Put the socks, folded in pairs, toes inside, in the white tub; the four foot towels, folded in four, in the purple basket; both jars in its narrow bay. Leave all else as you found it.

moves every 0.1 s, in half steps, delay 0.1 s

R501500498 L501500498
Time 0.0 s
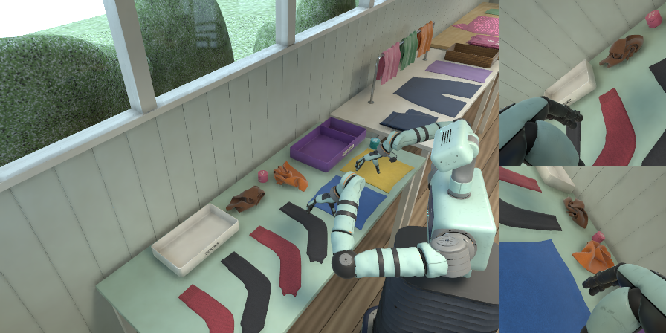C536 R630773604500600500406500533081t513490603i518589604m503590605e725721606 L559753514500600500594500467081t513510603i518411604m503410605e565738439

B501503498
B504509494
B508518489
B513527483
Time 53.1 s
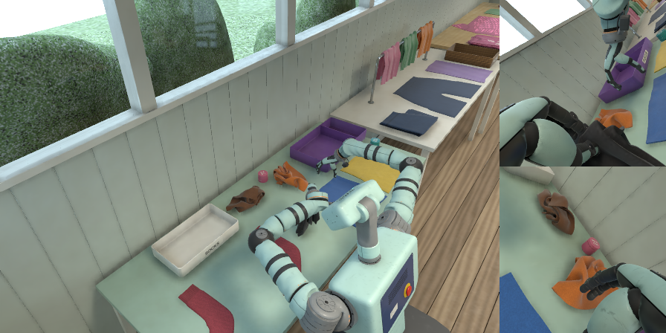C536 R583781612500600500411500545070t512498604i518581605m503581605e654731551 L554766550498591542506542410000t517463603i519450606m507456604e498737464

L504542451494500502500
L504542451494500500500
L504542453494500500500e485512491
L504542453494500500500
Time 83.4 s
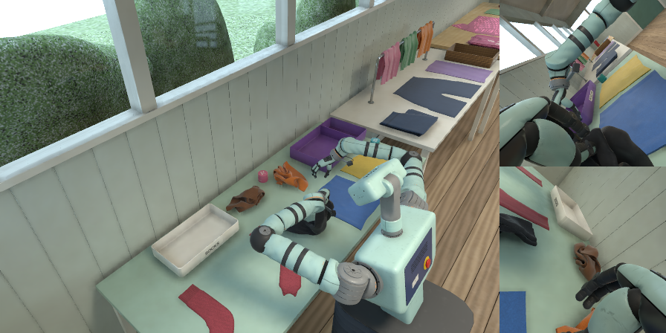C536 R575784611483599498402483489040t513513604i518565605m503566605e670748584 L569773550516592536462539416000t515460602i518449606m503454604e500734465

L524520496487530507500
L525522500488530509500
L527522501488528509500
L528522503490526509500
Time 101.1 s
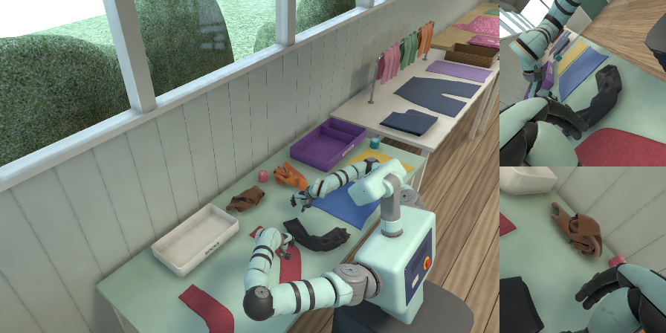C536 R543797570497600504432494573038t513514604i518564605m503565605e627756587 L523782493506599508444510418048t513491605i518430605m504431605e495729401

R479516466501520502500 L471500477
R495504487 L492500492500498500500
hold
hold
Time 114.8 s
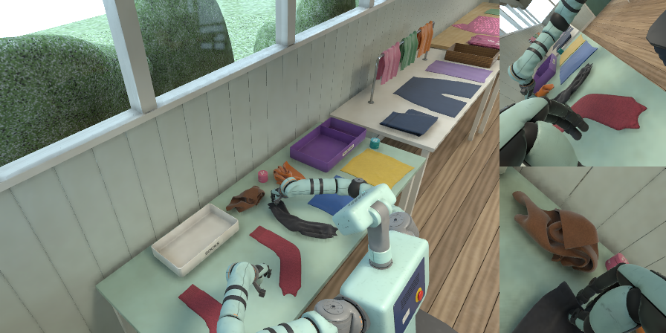C536 R519803586498600504453495588000t515537602i518552606m501548604e605759554 L499782457506599509448510415048t513491605i518430605m504431605e481728363

R480500518 B485500500
R479500516 B486500499
R481498515 B487500499
R483500515 B488500500
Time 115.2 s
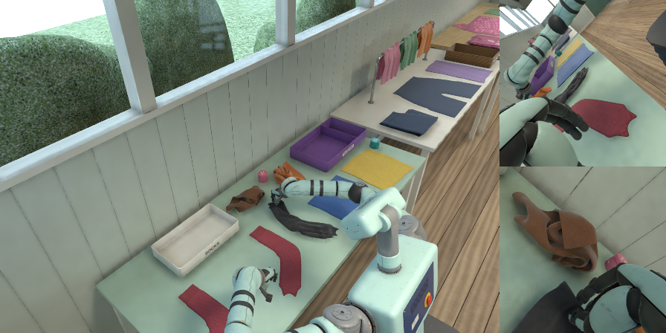C536 R519803585498600504453495588000t515537602i518552606m501548604e604760548 L504782452505599509448510416048t513491605i518430605m504431605e485728359

R487500512 B489500500
R490500509 B491500500
R491500506 B494500500
R495500505 B496500500
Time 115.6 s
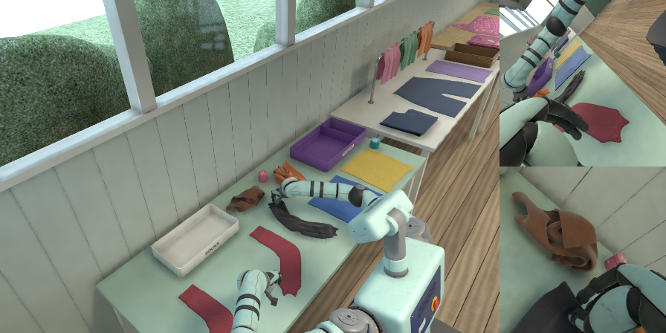C536 R519803585498600504453495588000t515537602i518552606m501548604e603760543 L508782449505599509448510416048t513491605i518430605m504431605e489728355

hold
R500500500
hold
hold
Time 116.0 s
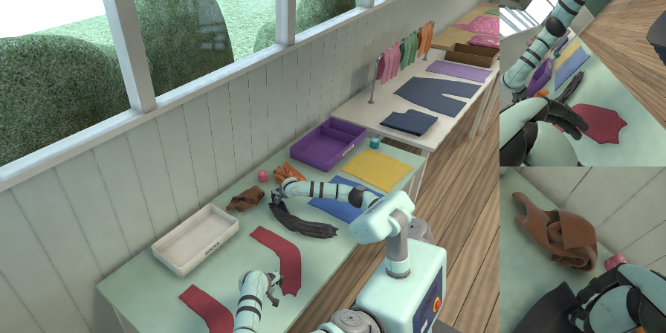C536 R519803585498600505453495588000t515537602i518552606m501548604e603759541 L508782449506599509448510416048t513491605i518430605m504431605e490728355

hold
R509478494502498501500
R514458490505494503500
R518454489505492503500
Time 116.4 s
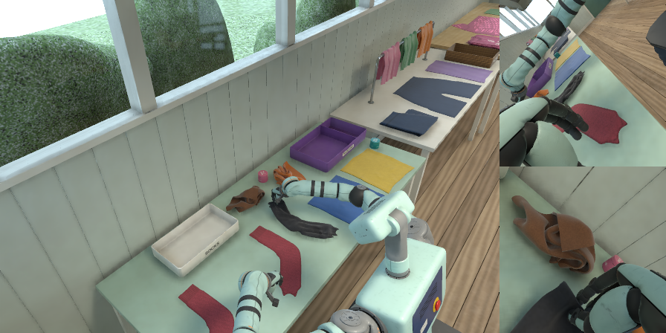C536 R520800585497600506452493587000t515537602i518552606m501548604e604759542 L508782449506599509447510416048t513491605i518430605m504431605e490728355

R522456488505492505500
R523458486507490504500
R525460485507490504500i498470484
R527462485505490505500
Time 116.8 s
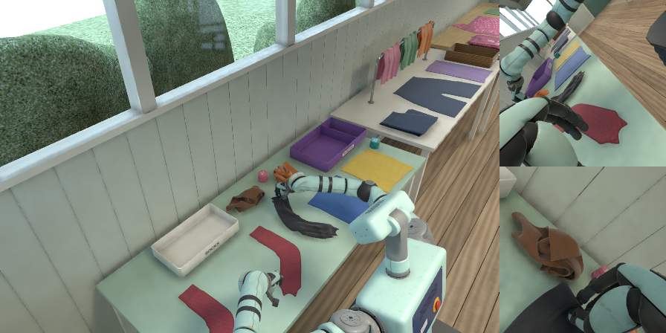C536 R524790582493599511446487583000t516538602i518552606m501548604e612756546 L508782449506599509448510416048t513491605i518430605m504431605e490728355

R528464482505488505500m503488494
R532464481507488504500
R536466480508488506500
R540466477508486506500t503532478m501487494
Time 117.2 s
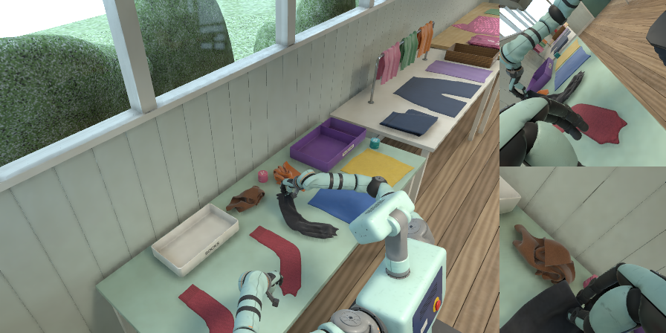C536 R530782578488598516440479577000t516538602i518552606m503548604e623753548 L508782449506599509448510416048t513491605i518430605m504431605e490728355

R543468474508484508500m501487493
R545474476508484508500
R545480476506484509500t502532478i498469483
R545484474506484509500i498468483e567478495
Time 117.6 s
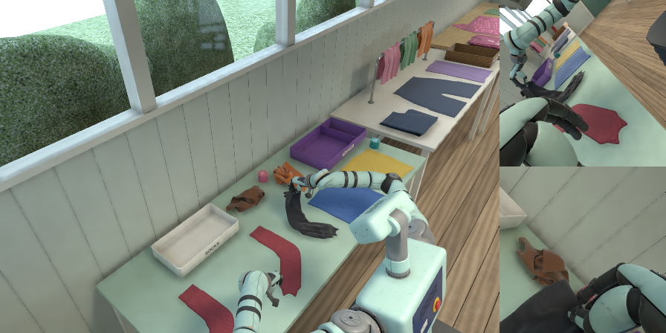C536 R539775573479595521433470568000t518539602i518552606m502546604e637750549 L508782449506599509448511416048t513491605i518430605m504431605e490728355

R545488474508482508500
R545492476506482509500
R547494475504482509500i498467482m502488494
R547496475506480509500
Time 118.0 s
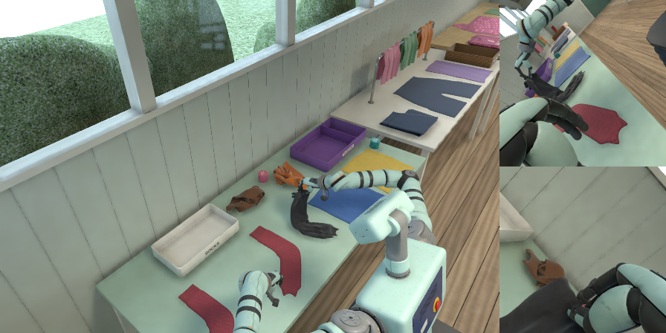C536 R549772568469592524427461556000t519540601i517553607m503545604e652745547 L508782449506599509447510416048t513491605i518430605m504431605e490729355

R547498475506482509500
R549502475504484509500
R549508475504484509500
R551516474504484509500
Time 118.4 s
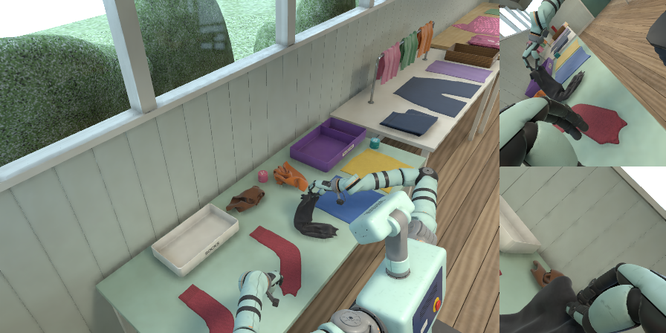C536 R559772562460588524423453544000t522541601i517552606m506544604e667738541 L508782449506599509447510416048t513491605i518430605m504431605e490729355

R551522474503484510500
R549524473502484508500
R547526473501486504500
R543530476501486502500
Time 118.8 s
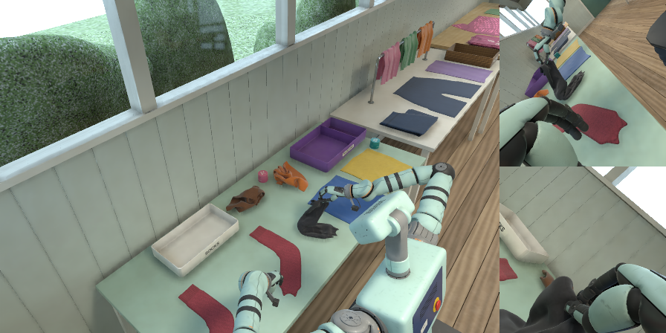C536 R569777557451585521422447533000t523542601i517552606m506543603e676726533 L508782449506599509448510416048t513491605i518430605m504431605e490729355

R542532479500486500500
R540536479500488500500t496529479
R536538480500490500500
R533540483499490498500
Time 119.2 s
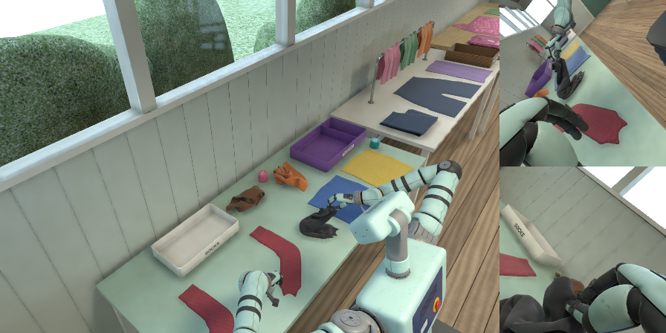C536 R578784552449584517420446526000t524543601i517552606m506541602e679720528 L508782449506599509448510416048t513491605i518430605m504431605e490729355

R529540484499490498500
R525540485499492498500
R523540486499494496500
R521540486498494494500m499496498
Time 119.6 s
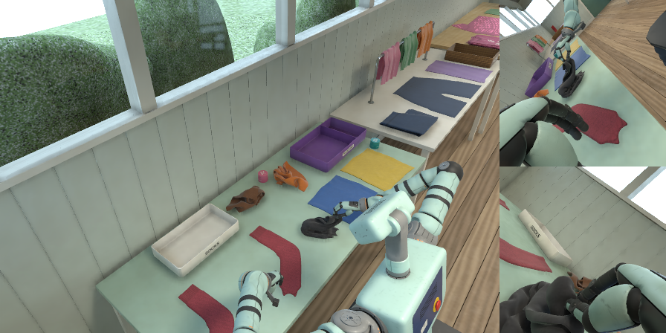C536 R584793548449585513417448520000t524543600i517552606m505539601e680721528 L508782449506599509448510416048t513491605i518430605m504431605e490729355

R518542489497494490500
R514544492497496488500
R513542493497498488500
R509524494498498492500
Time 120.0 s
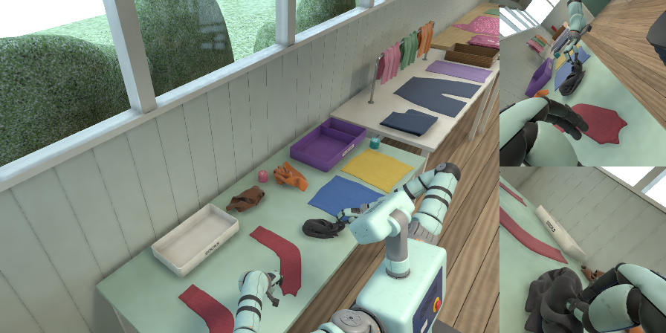C536 R588803546455589510413454518000t524544600i517552606m505537600e680724530 L508782449506599509448510416048t513491605i518430605m504431605e490729355

Ri499468482
hold
hold
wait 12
R504500499t494524484i500470485m500499499
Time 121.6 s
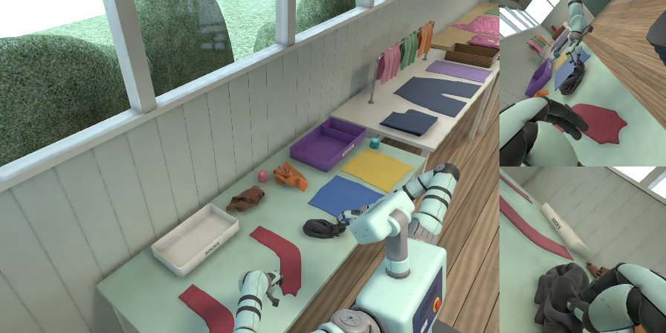C536 R589805546457590509412456518000t524545600i516552606m505537600e679725530 L508782449506599509448510416048t513491605i518430605m504431605e490729355

R506500498t492510495i500480492m500503502
R507500496t489489503i501495498m500512504
R507500496t489486504i502496499m499511505
R510500497t488478504i503502499m500516504
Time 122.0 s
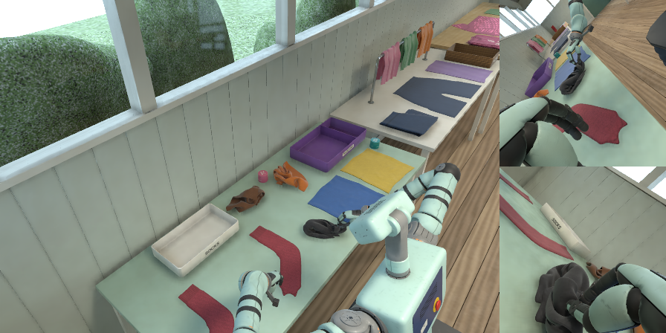C536 R590805545457590509412456518000t522541601i515551606m505542602e680725530 L508782449506599509448510416048t513491605i518430605m504431605e490729355

R510500497t489485502i502500499m498511503
R509500496t494486501i501506500m499510501
R511500495t500498500i500503500m499502500
R515500496502500499500t502496500i500507500m500505499e512500491
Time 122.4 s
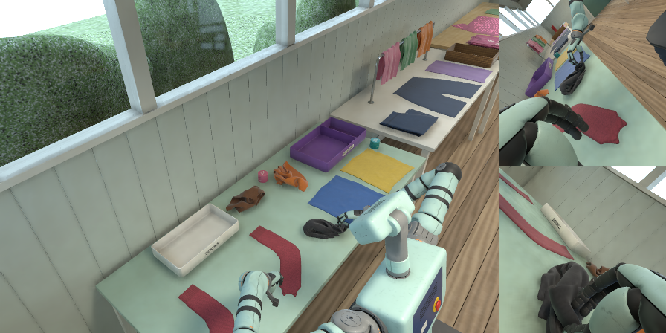C536 R592805545457590509412456518021t510521605i518553605m503556606e680723529 L508782449506599509448510416048t513491605i518430605m504431605e490729355

R517498495t502501500i500503500m500501500e523508486
R517496495502500499500t501494500i500507500m500506500e530512480
R517496494t501493500i500508500m500507500e535520474
R510500489498500501500t501496500i500505500m500504500e531526477
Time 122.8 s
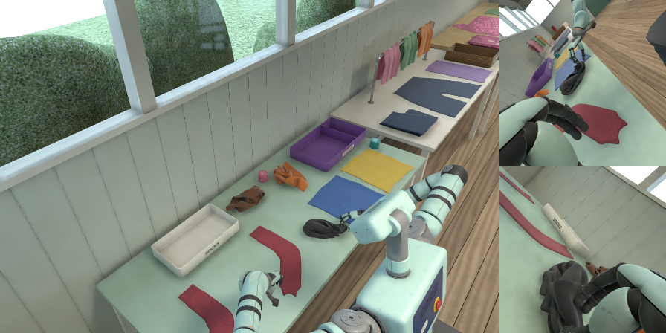C536 R596804544457590510412456518028t512519605i518560605m503560605e684724526 L508782449506599509448510416048t513491605i518430605m504431605e490728355

Rt500494500i500506500m500506500
Rt500495500i500504500
R501500498
hold
